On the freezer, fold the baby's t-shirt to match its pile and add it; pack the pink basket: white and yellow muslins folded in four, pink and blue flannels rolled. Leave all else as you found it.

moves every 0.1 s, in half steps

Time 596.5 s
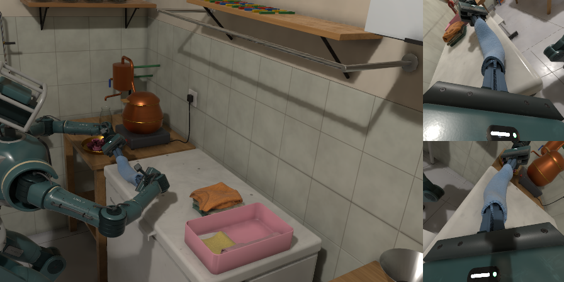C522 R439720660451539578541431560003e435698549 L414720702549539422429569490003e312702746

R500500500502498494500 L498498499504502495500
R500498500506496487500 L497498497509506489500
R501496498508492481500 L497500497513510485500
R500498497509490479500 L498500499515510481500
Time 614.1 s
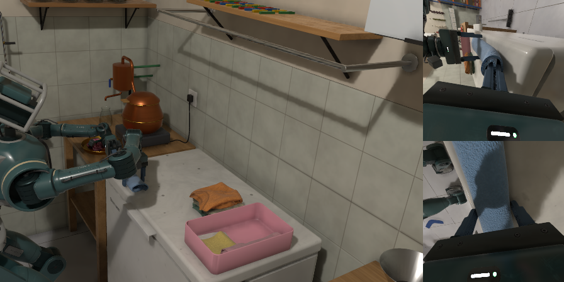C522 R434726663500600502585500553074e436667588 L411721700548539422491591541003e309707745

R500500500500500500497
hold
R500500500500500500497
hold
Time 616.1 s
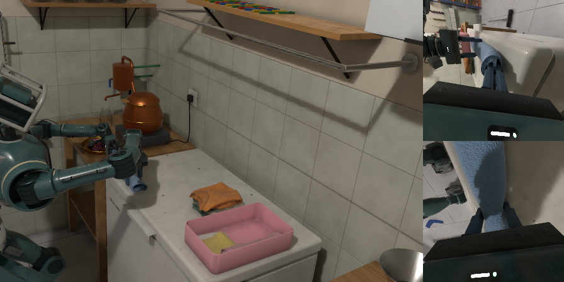C522 R434726663500600501585500553044e436667588 L411721700548539422491591541003e309707745

hold
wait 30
R500500500500500500497
R500500500500500500508
R500500500500500500508
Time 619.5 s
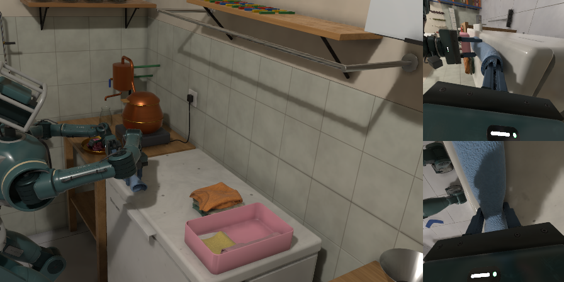C522 R434726663500600501585500553042e436667588 L411721700548539422491591541003e309707745

hold
hold
R500500500500500500497
hold
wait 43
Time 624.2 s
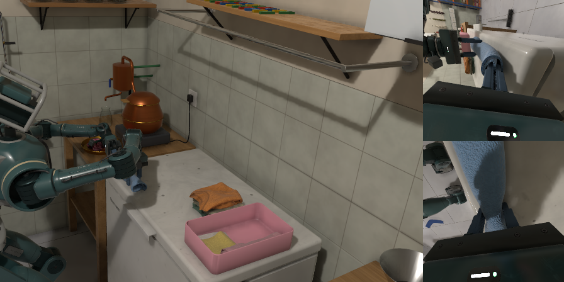C522 R434726663500600501585500553037e436667588 L411721700548539422491591541003e309707745

R500500500500500500497
R500500500500500500508
R500500500500500500497
hold
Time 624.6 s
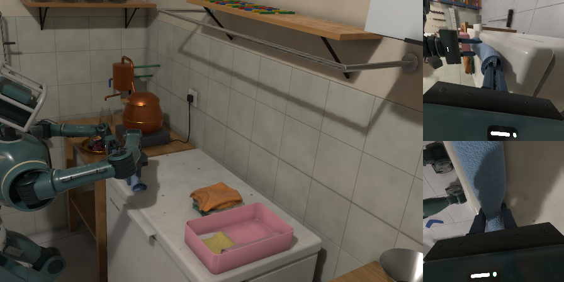C522 R434726663500600501585500553032e436667588 L411721700548539422491591541003e309707745

R500500500500500500497
hold
R500500500500500500497
hold
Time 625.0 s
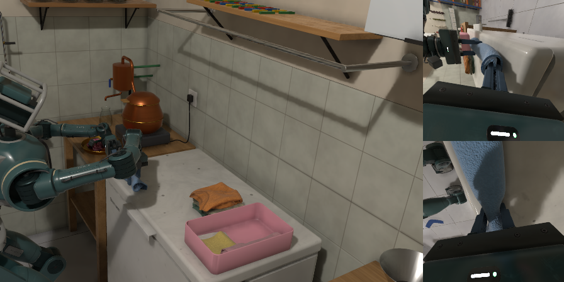C522 R434726663500600502585500553027e436667588 L411721700548539422491591541003e309707745

R500500500500500500497
hold
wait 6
L500500500500500500510
L500500500500500500506
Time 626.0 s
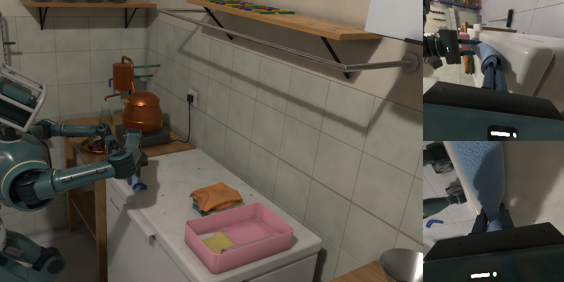C522 R434726663499600502585500553026e436667588 L411721700548539422491591540007e309707745

hold
R500500500500500500497
R500500500500500500496
hold
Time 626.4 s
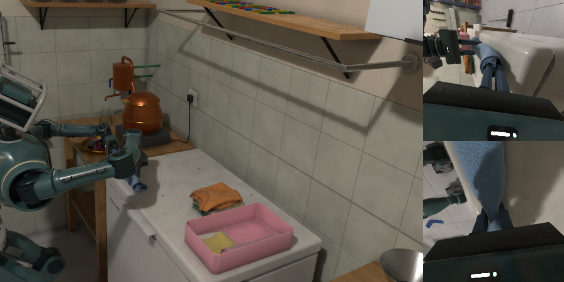C522 R434726663499600501585500553023e436667588 L411721700548539422491591541008e309707745

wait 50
L499500502
L496498505
L494496511
L493494512
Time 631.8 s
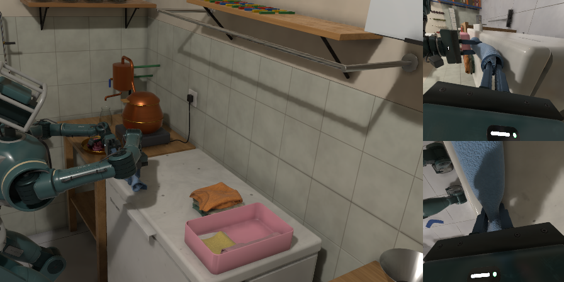C522 R434726663499600501585500553023e436667588 L410721701548539422491591541008e308706745

L493492512
L490490518
L487488523
L485486524
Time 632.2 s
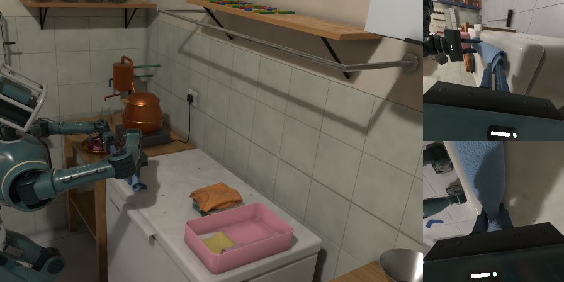C522 R434726663499600501585500553023e436667588 L407718705548539422491591541008e306705746

L487484523
L487486523
L486488520
hold
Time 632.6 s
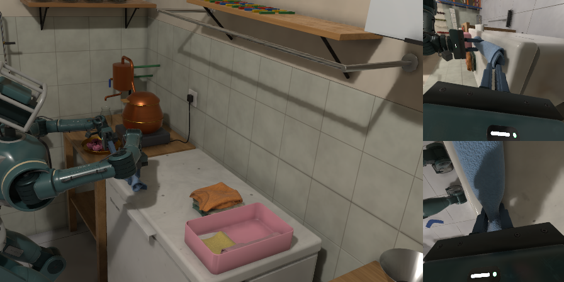C522 R434726663499600501585500553023e436667588 L404715710548539422491591541008e303704746

hold
hold
L502500501
L502500501500500500504
L501494498500496510500
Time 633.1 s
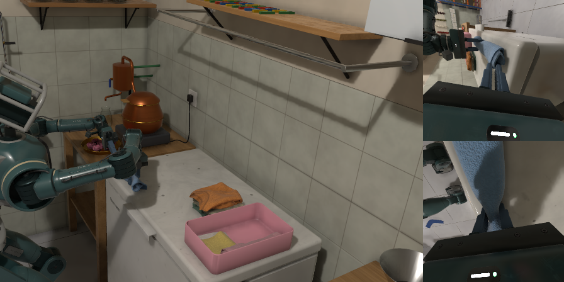C522 R434726663499600501585500553023e436667588 L404715710548539422491591541011e303704746

L503486497499490520504
L502482494498486524500
L502484494498486527505
L505484494498486527500
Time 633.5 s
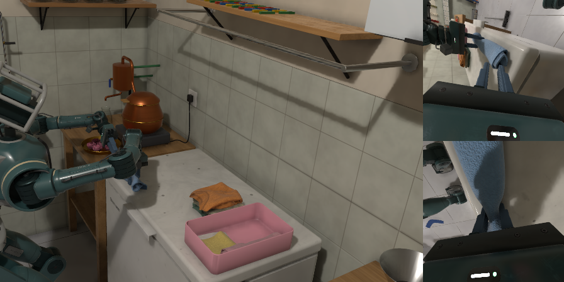C522 R434726663499600501585500553023e436667588 L405712709548547426472588538020e305700747

L505484494497486526504
L505486494497486526500
L504488493498486527504
L505492491498486527500e514476501
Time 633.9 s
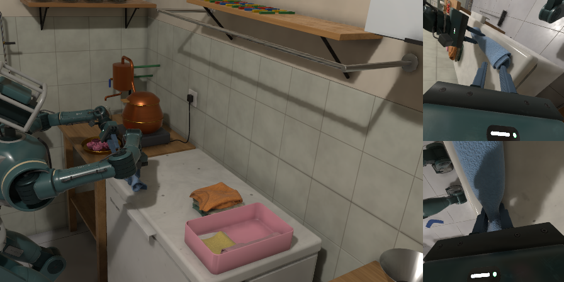C522 R434726663499600501585500553023e436667588 L406709708545555430451581532028e308695748

L506492492498486524504e514474501
L505494494498486524500
L505498494498484524506
L506500492497482523500
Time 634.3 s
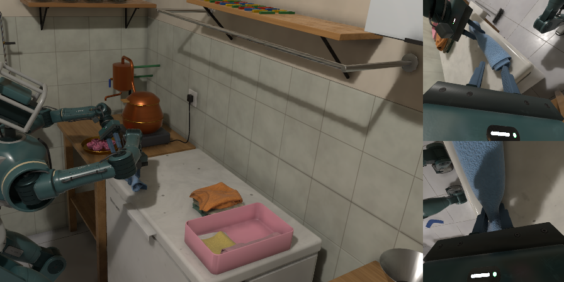C522 R434726663499600501585500553023e436667588 L407708706542561433435572525037e311691748

L506500489498480522505
L506500489498480522500
L506500489498480522506
L508500491498480522500
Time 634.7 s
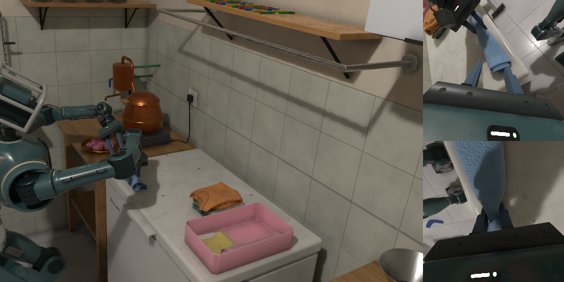C522 R434726663499600501585500553023e436667588 L408708704541568439420558511049e314688747

L508500491498480522505
L509500489498480522500
L509500489498480522506
L507500488498480522500
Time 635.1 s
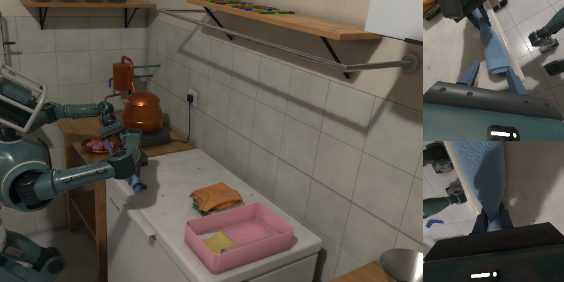C522 R434726663499600501585500553023e436667588 L410708702538574444410544497060e318684747

L507500488499480520505
L507500488499480523500
L510500488498480522506
L510500488498480522500
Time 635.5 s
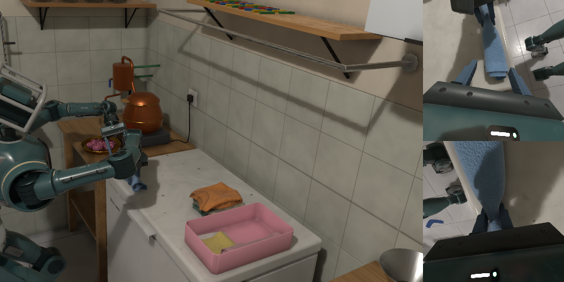C522 R434726663499600501585500553023e436667588 L412708699534579449406529482071e323681745

L509500486498480522505
L509502486499478520500
L509506486499478517505
L510514485499476517500
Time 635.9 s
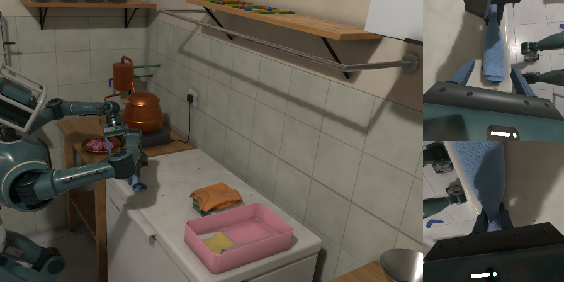C522 R434726663499600501585500553023e436667588 L414708696530583453407514466081e327678743

L511520483499476517505
L511524483499476517500
L510526485499476517500
L506518489500484510500
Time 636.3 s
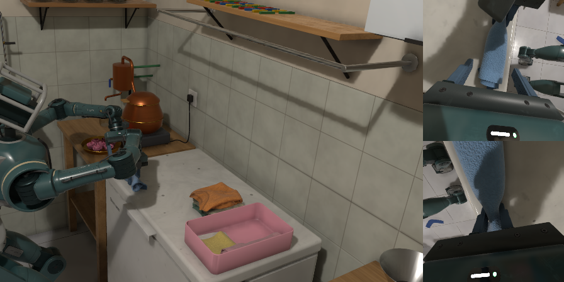C522 R434726663499600501585500553023e436667588 L417714692527586457414502449086e332677741

L504506495
L501500498500500500500
L500500500
hold
L500504500
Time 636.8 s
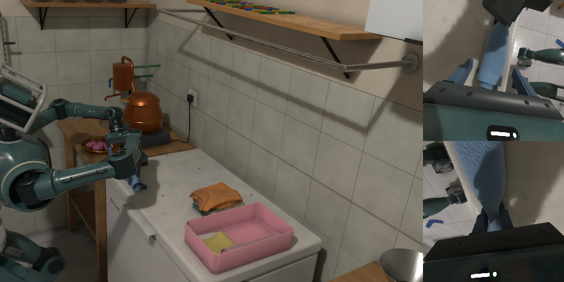C522 R434726663499600501585500553023e436667588 L417714692527587458415501447086e333676741

L500510497
L500512497
L500510497499500502500
L500510497
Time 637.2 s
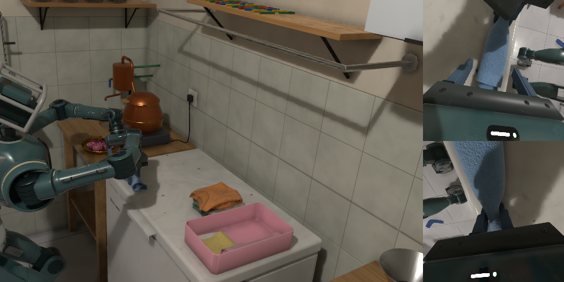C522 R434726663499600501585500553023e436667588 L417716691526587457415500447086e333677741

L501512496e500496500
L503512497
L501510498
L500510497
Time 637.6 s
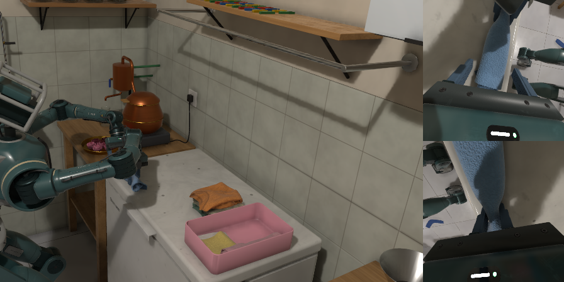C522 R434726663499600501585500553023e436667588 L417719691526587457415500447086e333677741

L500510497
L500512497
L501512498
L501510498
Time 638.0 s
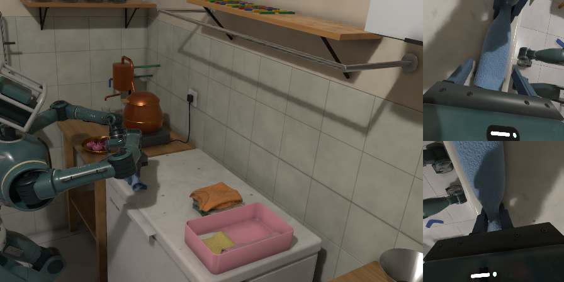C522 R434726663499600501585500553023e436667588 L417721690526587457415500447086e333678741

L501510498
L500510500
L500510500
L501512498
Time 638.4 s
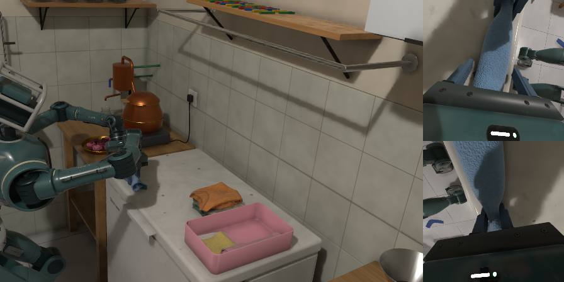C522 R434726663499600501585500553023e436667588 L417724690526587457415500447086e333679741

L501512498
L500508500
L500504500
hold
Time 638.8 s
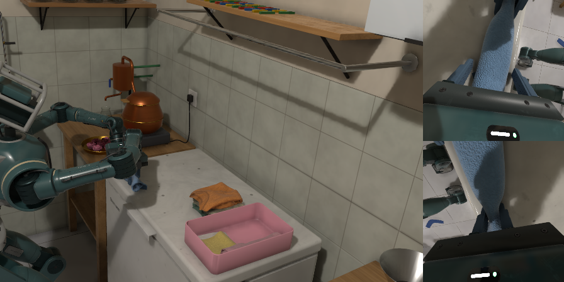C522 R434726663499600501585500553023e436667588 L418725690526587457415500447086e334680741

hold
L500500500500500500497
L500500500500500500496
L500500500500500500497
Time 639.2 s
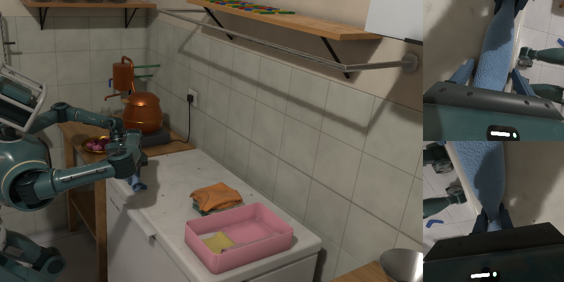C522 R434726663499600501585500553023e436667588 L418725690526587457415500447082e334680741

hold
L500500500500500500497
hold
L500500500500500500497
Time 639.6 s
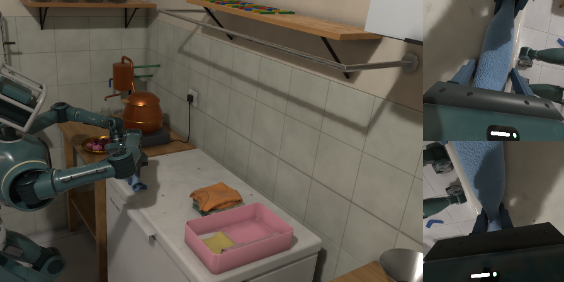C522 R434726663499600501585500553023e436667588 L418725690526587457415500447074e334680741

hold
L500500500500500500497
hold
L500500500500500500497
